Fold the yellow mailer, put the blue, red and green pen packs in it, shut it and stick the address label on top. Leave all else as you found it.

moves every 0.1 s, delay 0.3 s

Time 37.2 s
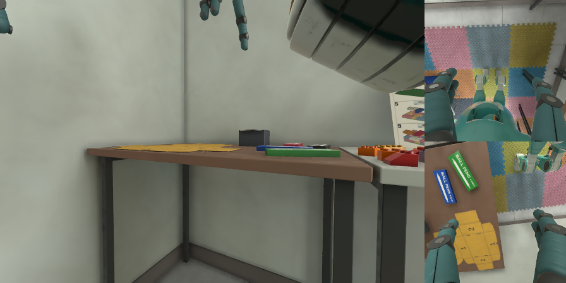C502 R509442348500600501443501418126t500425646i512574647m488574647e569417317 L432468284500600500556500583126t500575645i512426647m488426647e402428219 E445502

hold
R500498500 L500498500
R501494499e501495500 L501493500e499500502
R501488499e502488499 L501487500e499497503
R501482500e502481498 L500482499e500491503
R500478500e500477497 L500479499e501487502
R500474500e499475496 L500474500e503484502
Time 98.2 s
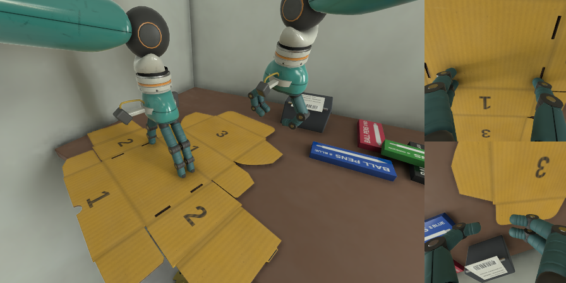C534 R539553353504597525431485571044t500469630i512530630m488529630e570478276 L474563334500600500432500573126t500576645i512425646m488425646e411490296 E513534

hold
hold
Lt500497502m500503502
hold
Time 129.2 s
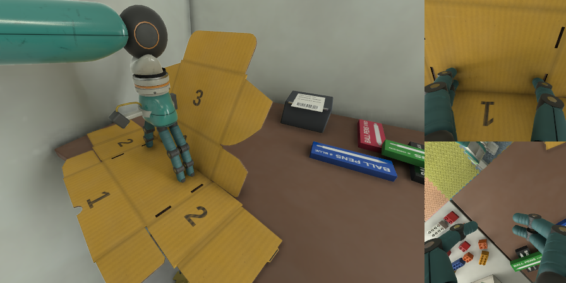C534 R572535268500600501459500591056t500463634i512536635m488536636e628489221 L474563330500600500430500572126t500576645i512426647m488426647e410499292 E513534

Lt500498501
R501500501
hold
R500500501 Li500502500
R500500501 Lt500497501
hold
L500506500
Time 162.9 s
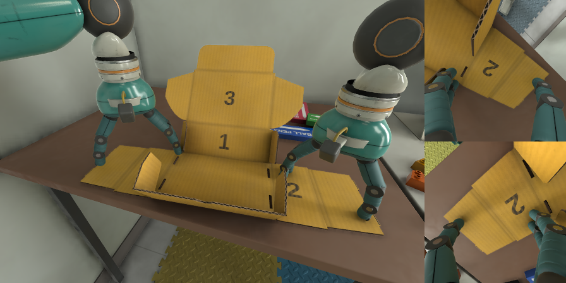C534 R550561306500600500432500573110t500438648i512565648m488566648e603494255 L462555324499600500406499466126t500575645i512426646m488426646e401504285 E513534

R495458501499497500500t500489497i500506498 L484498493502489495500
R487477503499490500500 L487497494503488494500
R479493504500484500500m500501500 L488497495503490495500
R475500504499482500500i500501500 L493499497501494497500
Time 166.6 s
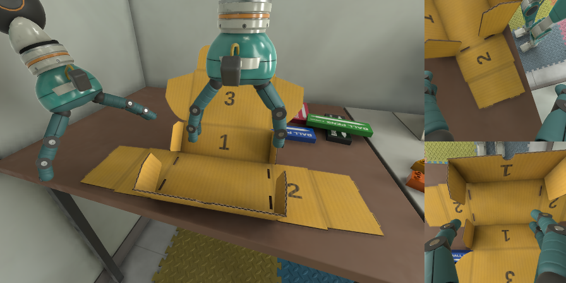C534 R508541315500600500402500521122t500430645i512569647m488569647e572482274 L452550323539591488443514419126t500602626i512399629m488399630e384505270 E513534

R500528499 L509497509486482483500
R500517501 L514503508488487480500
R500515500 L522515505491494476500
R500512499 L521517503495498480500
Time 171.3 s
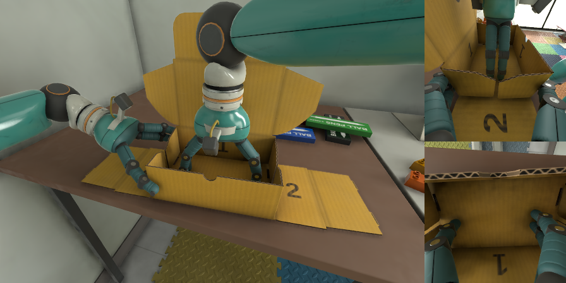C534 R505563316499600501402499521123t500429645i512569646m488570646e564493272 L479558322588543481479500402126t500580643i512424644m488426646e402528263 E513534

R501504499 Lt500487505m500510504
R501491499t500506501i500499500m500496500 Lt500488505i500502501
R499474500t500511500i500488501m500487501 Lt500488505i500501501m500509503
R499460502t500509499i500488500m500487500 Li500502501
R498457502t500507499i500489500m500487500 Lt500484506i500508503m500515505
R499458501t500504499i500489499m500488500 Lt500480507i500512504m500518506
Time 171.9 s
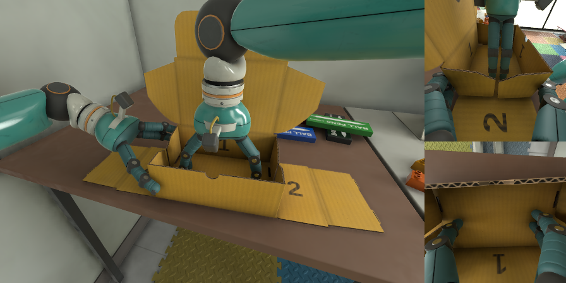C534 R505559316500600500402500521117t500434647i512569647m488567646e564492272 L480558322588543481479500402126t500580643i512423644m488425646e402528263 E513534

R515470497t500504500i500489500m500487500 Lt500479507i500513505m500519506
R537486492t500505500i500488500m500487495e537491494
R549495489t500507500i500488495m500488491 Lt500481506
R551496489t500508500i500488490m500487485
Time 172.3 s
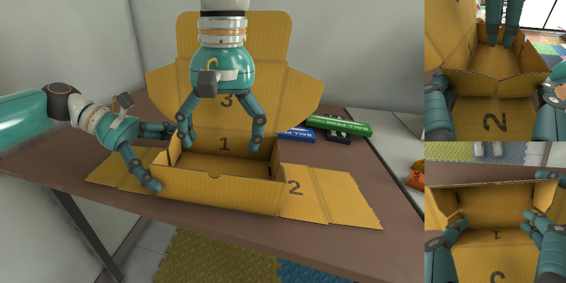C534 R505541316500600501402500521092t500443646i512554646m488551646e566484275 L480558322589543481479500402126t500578644i512424644m488424646e402528263 E513534

R550497489t500509498i500487485m500490488
R549498490499500501500t500509494i500490488m500496493 Lt500483506i500513504m500518505
R549503489499500502500t500509491i500496493m500498498 Lt500485506i500512504m500515505
R550509489500500504500t500510488i500498498 Lt500488505i500508503m500512504
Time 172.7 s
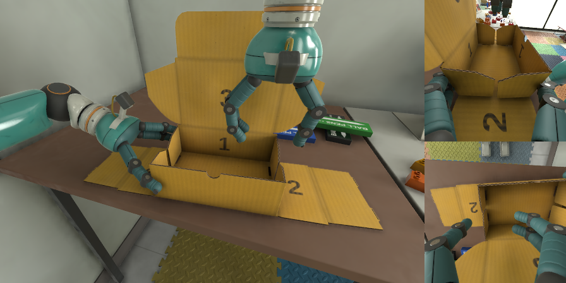C534 R525537312500600501402500521068t500451646i512538640m488534635e584481270 L480558322589543482480500402126t500578644i512424644m488425646e402528263 E513534

R550513489500500505500t500511492i500500499m500497499 Lt500489505i500504502m500510504
R548514490500500505500t500511499i500494498m500493498 Lt500489504i500502501m500509503
R540520491500500504500t500497502i500499500m500500499 Li500503501m500511504
R530528493500500503500t500498497m500502501e518508477 Lt500485506i500508503m500515505
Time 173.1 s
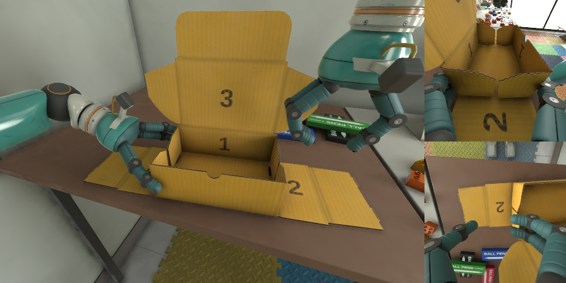C534 R547539307496600502402495521050t500464635i512531631m488530631e603481259 L480558322589542482480500402126t500579643i512425644m488425646e402528263 E513534

R517539497500500502500t500499494e507514487 Lt500483506i500512504m500517505
R506546499t500505497i500497499m500497499e498520495
R500535499t500498501i500501500m500501500
R499514500t500500499i500499500m500499500 Li500512504m500517505
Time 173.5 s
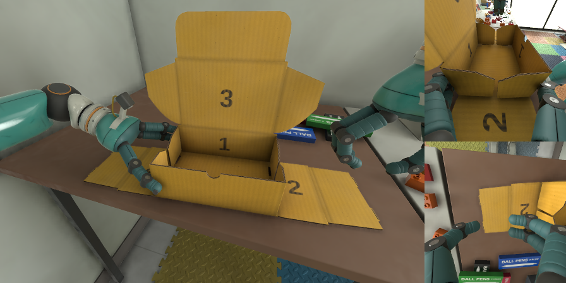C534 R563549304490599502403490521045t500467633i512529630m488529630e615484246 L480558322589543481479500402126t500579643i512424644m488424645e402528263 E513534

Ri500502501m500502501 Lt500486505i500509503m500512504
Lt500488505i500506503m500510504
Rm500501500 Lt500489505i500503502m500509504
Ri500501500 Lt500490504i500502501m500508503
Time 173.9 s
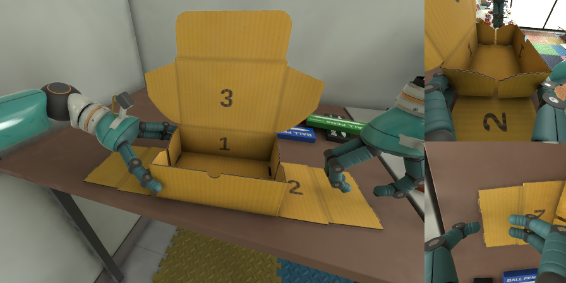C534 R563560304490599502403490521044t500468630i512529630m488529631e615490245 L480558322589543481480500402126t500579643i512425644m488425646e402528263 E513534

Lt500487505i500507503m500513505
Lt500486505i500510504m500515505
Lt500481506i500515506m500519504
Li500515506m500520504
Lt500479507i500517506m500520505
Lt500481506i500515505m500516504
Lt500483506i500512505m500514504
Lt500485505i500509503m500512503
R500501501 Lt500486505i500506503m500510503
R503507503 Lt500487505
R506515506501499500500 Lt500489504i500503502m500508503
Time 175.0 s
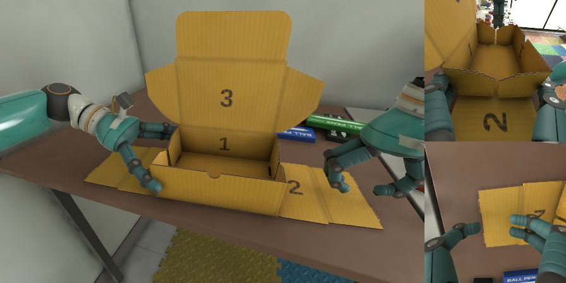C534 R563560304490599502403490521044t500469629i512530631m488530631e615490245 L480558322589542482480500402126t500579643i512424645m488426645e402528263 E513534

R505516505500498500500 Lt500486505i500509503m500512504
R501511502500499500500 Lt500482506i500513505m500516505
L499502500500500500500i500514505
R500501500 Lt500481506i500514505m500517505
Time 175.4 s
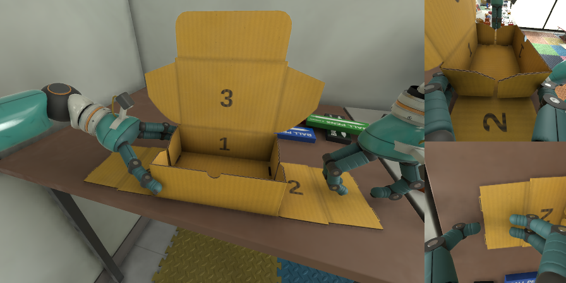C534 R565564305490599502403490520044t500469629i512530631m488530631e614491245 L480558322589542481479500402126t500578643i512422644m488425645e402528263 E513534

Li500514505m500517505
Lt500485505i500511504m500513504
Lt500488504i500506502m500510503
Lt500490504i500502501m500508502
Lt500491504i500500501
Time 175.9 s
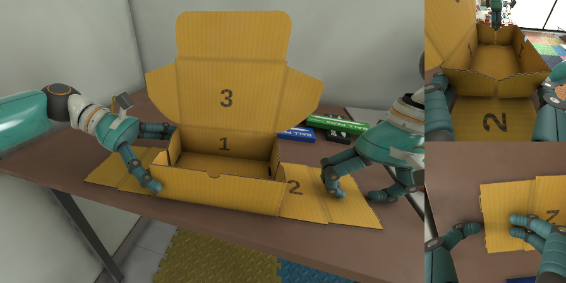C534 R565566306490599502402489519044t500469629i512530631m488530631e613493245 L480558322589542481479500402126t500578643i512423644m488425645e402528263 E513534

Lt500492503i500499500m500507502
Lt500490504i500505502m500511504
Lt500485505i500511504m500515505
Lt500483506i500514505m500517505
Lt500480506i500514505m500519505
Lt500471507i500520506m500527506
R500501500 Lt500475507i500517506m500522506
R500502500 Lt500480506i500513505m500518505
Lt500486505i500509504m500514504
Lt500489505i500505503m500511504
Lt500491504i500502501m500509503
Rt500500501 Lm500510504
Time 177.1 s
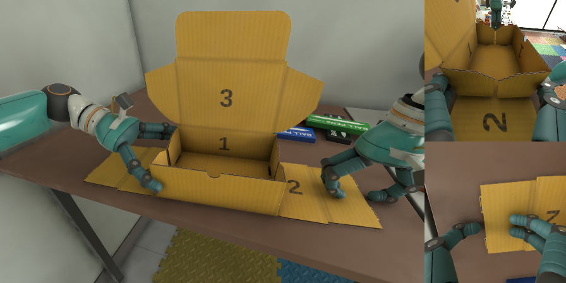C534 R565566306490599503402490519044t500469629i512530631m488530631e613493245 L480558322589542481479500402126t500577644i512424644m488425644e402528263 E513534

R498501501 Lt500485505i500509503m500514504
R494501501 Lt500479506i500515505m500520505
R491502502 Lt500475507i500518506m500524506
R490502502 Lt500478506i500515505m500520505
R491502502 Lt500483506i500511505m500516505
Rt500502501 Lt500487505i500508504m500513504
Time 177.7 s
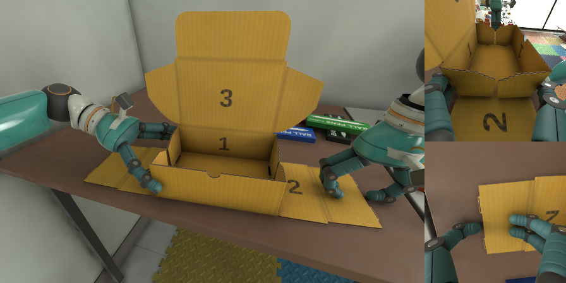C534 R564566306490599502402490519044t500469629i512530631m488530631e613493246 L480558322589542481479500402126t500578643i512424644m488425645e402528263 E513534

Rt500504500 Lt500489504i500504502m500510503
Rt500505500 Lt500491504i500502501m500509503
Rt500506500 Lt500488504i500506502m500512504
R495501501t500507500 Lt500483506i500511504m500516505
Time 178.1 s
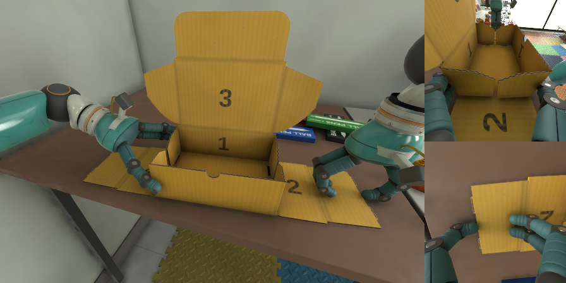C534 R562566306491600502402491520048t500465630i512530631m488530631e611494247 L480558322589542481480500402126t500578643i512423644m488425645e402528263 E513534

R494498501t500507500 Lt500480506i500514505m500519505
R493493501t500508500 Li500514505
R494489501t500508499 Lt500485505i500510504m500515504
R494486501t500509497 Lt500488505i500506503m500511504
R492485502t500510496 Lt500490504i500502501m500509503
R490485502t500510496 Lt500491504i500501501m500508503
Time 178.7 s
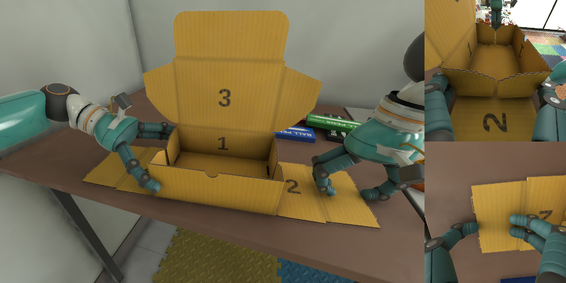C534 R561565306491600502402490520048t500465632i512530631m488530631e611493247 L479558322589542482480500402126t500578643i512424644m488425644e402528263 E513534

R489486502t500510496 Lm500509503
R487488502t500510496 Lt500486505i500507503m500513504
R485489502t500510496 Lt500480506i500514505m500518505
R484490502 Lt500480507i500515506m500519506
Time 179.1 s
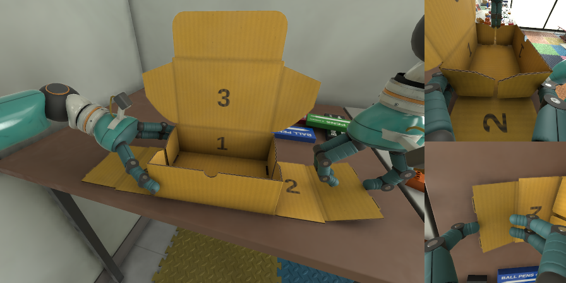C534 R560559307491600502402490520046t500467631i512530631m488530631e612490248 L479558322589542482480500402126t500579643i512422643m488425644e402528263 E513534

R483492503 Lt500474507i500519506m500524506
R491495501500499503500 Lt500473507i500520506
R510501497501499506500t500506501 Lt500478507i500515506m500520506
R526509494501500509500t500503502 Lt500484506i500511505m500516505
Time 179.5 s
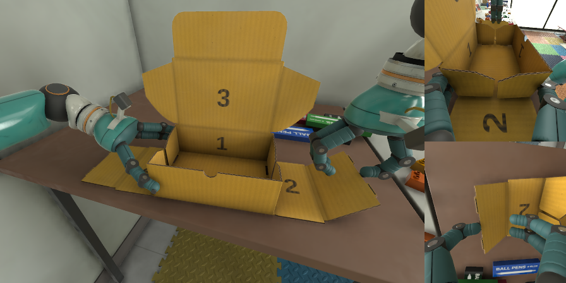C534 R556553307491600502402491520043t500470628i512530631m488530631e610488250 L479558322589542482480500402126t500577643i512423644m488425644e402528263 E513534

R527519495502500510500t500497502 Lt500487505i500507503m500512504
R518525497502500508500t500493502 Lt500489504i500504502m500510503
R506523499501500505500t500493502 Lt500487505i500507503m500513504
R494515502501500503500 Lt500484506i500511504m500516505
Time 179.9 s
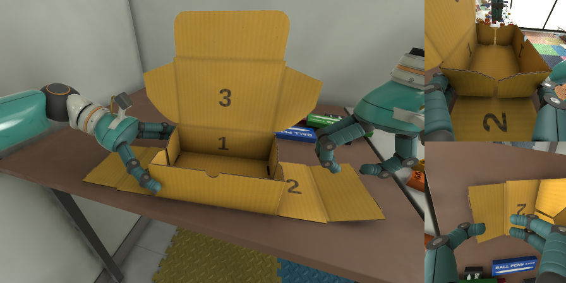C534 R560553306484599503403483519036t500477627i512530631m488530631e615489246 L480558322589542482480500402126t500578643i512423644m488425645e402528263 E513534

R482508504
R476497505t500499500e490500513 Li500512505
R477479504500500501500e494491512 Li500511504m500514504
R480467503500500502500e497487510 Lt500486505i500508503m500512504
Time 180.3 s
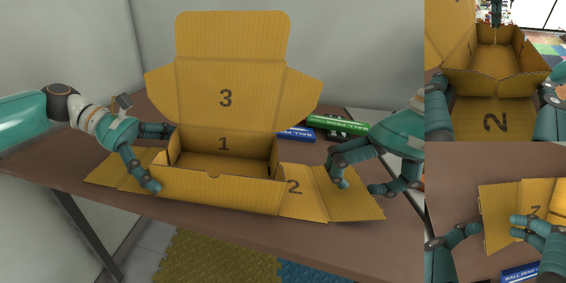C534 R563562306475597505405474518043t500470629i512530631m488530631e616494241 L480558322589542482479500402126t500579643i512423644m488425645e402528263 E513534

R480462504500500502500 Lt500487505i500506503m500511504
R477463505500500502500 Lt500488504i500505502m500510503
R472467506500500503500 Li500505502m500510503
R467473507 Lt500485505i500510504m500515504
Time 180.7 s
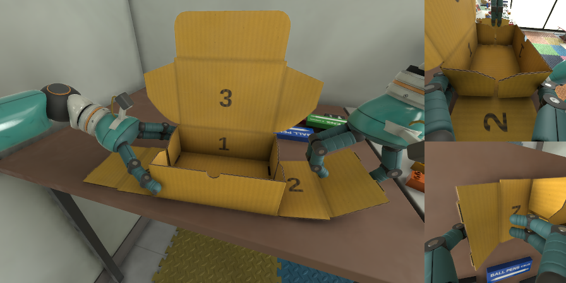C534 R553554308473596506406473518044t500469630i512530631m488530631e614491245 L480558322589542482480500402126t500579643i512424644m488426645e402528263 E513534

R462479507501500502500 Lt500480506i500514505m500518505
R459485508501500502500 Lt500482506
R458492508500500503500 Lt500483506m500517505
R472494506t500497502i500504502m500504502 Lt500486505i500509504m500513504
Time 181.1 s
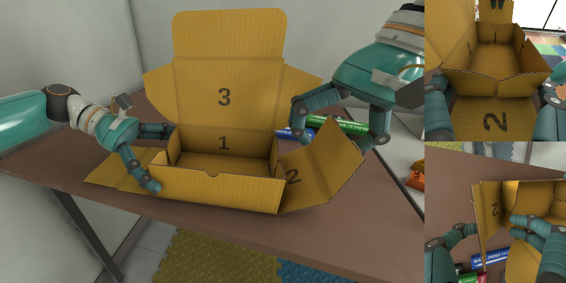C534 R541540310470595506407470518045t500468630i512530631m488530631e609487252 L480558322589542482480500402126t500578643i512422644m488425645e402528263 E513534

R508491499500500500500t500496503m500504503 Lt500489504i500504502m500510503
R539490493 Lt500490504i500502501m500508503
R552495490500500499500t500498501e534490473 Lm500509503
R553502489e532492471 Lt500487505i500507503m500513504
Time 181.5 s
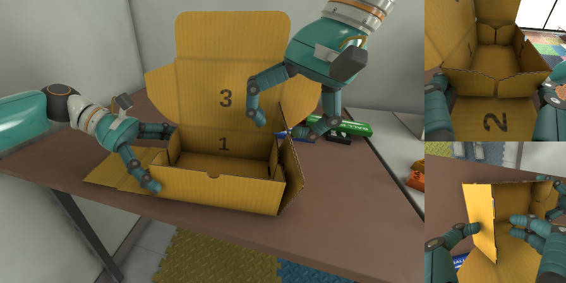C534 R525535313467594506408466518046t500468630i512531631m488530631e600487260 L480558322589542482480500402126t500578643i512424644m488425645e402528263 E513534

R552504490e529494470 Lt500483506i500512505m500516505
R551507490499500499500t500501500 Lt500482506i500513505m500517505
R551508490
R548515489501500499500 Lt500483506
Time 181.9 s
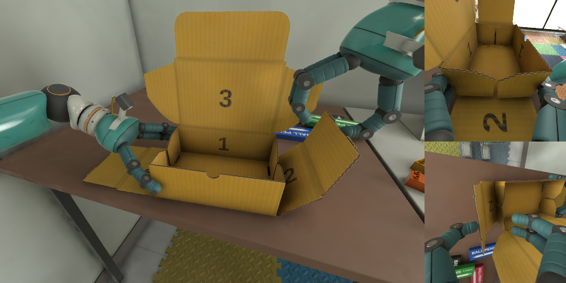C534 R545533309469595507407468518053t500464633i512534633m488534633e612483250 L480558322589542481479500402126t500578643i512422644m488425644e402528263 E513534

R541527488502500499500 Lt500484506m500516505
R529535490503500499500
R511537496 Lt500485505i500511504m500513504
R497530500 Lt500488504i500506502m500510503
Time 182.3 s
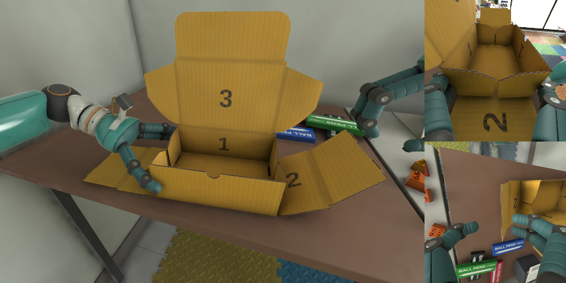C534 R567537305470595507407469518052t500465633i512534633m488534634e623482237 L480558322589542481479500402126t500578643i512423644m488425645e402528263 E513534

R495516501 Lt500490504i500502501m500508503
Lt500491504i500500501m500507503
Lt500492503i500499500
R499501500 Lt500490504i500505502m500511504
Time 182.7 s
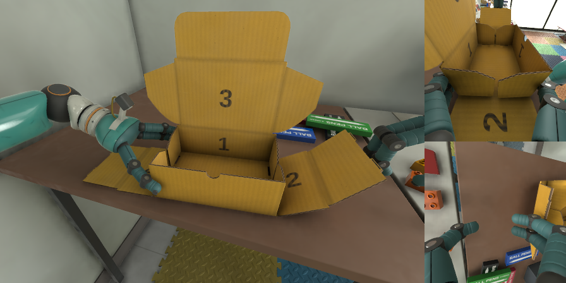C534 R573551302470595510406469517052t500465633i512534633m488534634e624488231 L480558322589542481479500402126t500578643i512424644m488425645e402528263 E513534

R493501501501500502500 Lt500485505i500511504m500516504
R479500502503500505500 Lt500481506i500515505m500519505
R467498503506499508500i500500501 Lt500478507i500515506m500521506
R465496502510499510500e500508496 Lt500473507i500518506m500523506
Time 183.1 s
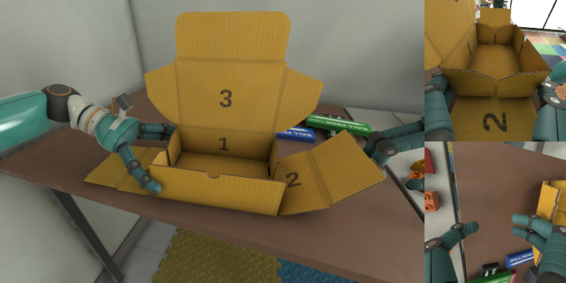C534 R573553303470595510406469517052t500465633i512534633m488534634e624489231 L480558322589542481479500402126t500578643i512421643m488424644e402528263 E513534

R468496502512499511500i500500501 Lt500478507i500513505m500519505
R469497502512498512500 Lt500482506i500511504m500516505
R469498502512497512500 L501501500t500486505i500509503m500513504
R469500503512497512500 Lt500489504i500505502m500510503
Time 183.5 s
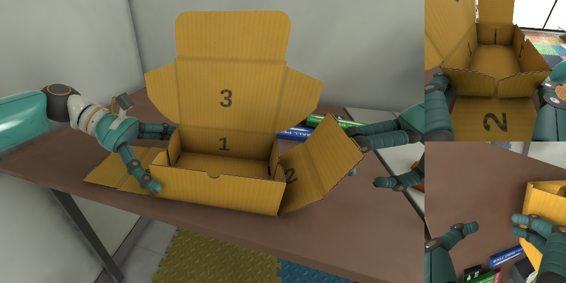C534 R559551304459589520411456512052t500465632i512534634m488534634e623492231 L480558322589542481479500402126t500577643i512424644m488426645e402528263 E513534

R468500504510497511500 Lt500490504i500502501m500509503
R465499506505497509500 Lt500491504i500500501m500507503
R464497507i500501500 Lt500492503i500499500
R466496506499501496500i500502500 Lt500490504i500504502m500511504
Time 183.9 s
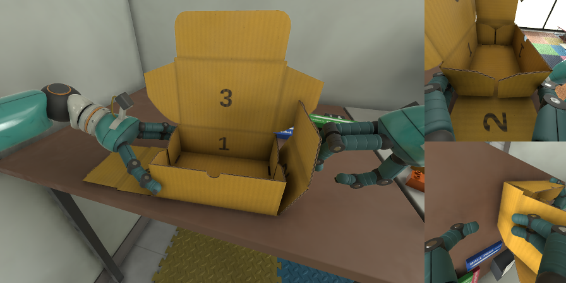C534 R546550305443576532420440499052t500465632i512534634m488534634e623498227 L480558322589542481479500402126t500578643i512423644m488425644e402528263 E513534

R469498504498503489500i500507502 Lt500485506i500512505m500516505
R477502504497505485500i500510504 Lt500479507i500519507m500521506
R482508502497505484500t500502498i500512504m500501498 Lt500473507i500523507m500526506
R489514501497505483500t500502497i500515506 Lt500470507i500524507m500528506
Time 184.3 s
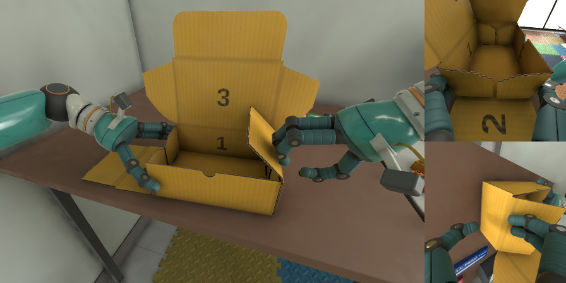C534 R532548308442574533421439497046t500465632i512525629m488532632e617503232 L479558323589543482480500402126t500578643i512419643m488423644e402528263 E513534

R496515500497506483500i500510503 Li500523507
R500515499497506484500 Lt500474507i500519506m500523506
R500515500497505485500i500501503 Lt500478507i500516506m500520506
R499513500498504486500i500497502 Lt500483506i500512505m500516505
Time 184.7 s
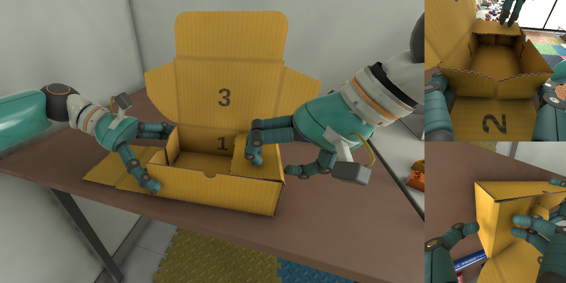C534 R526551309461586533410457505051t500467630i512536630m488532631e609502244 L479558322589542482480500402126t500577643i512424644m488425644e402528263 E513534

R497511500498503487500i500495501m500499500 Lt500487505i500508504m500512504
R497510499498503488500i500493500 Lt500489505i500505503m500510504
R497509500498504487500i500493499 Lt500486505i500509504m500514504
R497508501498505485500i500493499 Lt500482506i500514505m500517505
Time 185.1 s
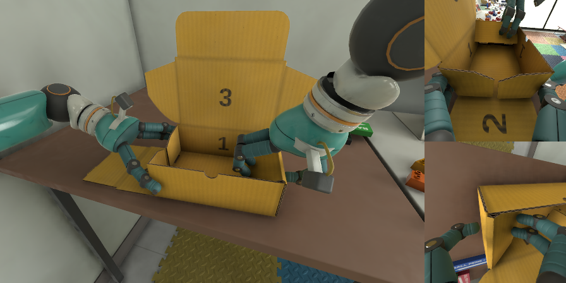C534 R525556308480593531404475512052t500467629i512540632m488533631e601502252 L480558322589542482480500402126t500579643i512423644m488425644e402528263 E513534

R499505502497505485500t500500501i500497501m500495500 Lt500479507i500517506m500520506
R500503501498503489500t500499501i500499501 Lt500471508i500524507m500526506
R501502501499501494500m500495500 Lt500470508i500524507m500527506
R502502500499501496500t500500501m500495500 Lm500527506
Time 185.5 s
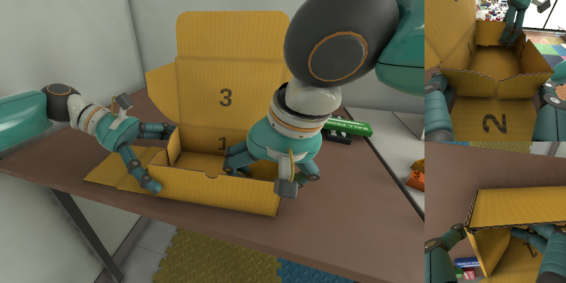C534 R523559308501596528402495518049t500466629i512533631m488532631e592502259 L480558322589542482480500402126t500578643i512422644m488425644e402528263 E513534

R503502500t500505499i500497499m500497499 Lt500475507i500519506m500522505
R503501500 Lt500480506i500515505m500518505
R504501500i500497499 Lt500485505i500510504m500514504
R504500499i500496499m500497499 Lt500488505i500505503m500511504
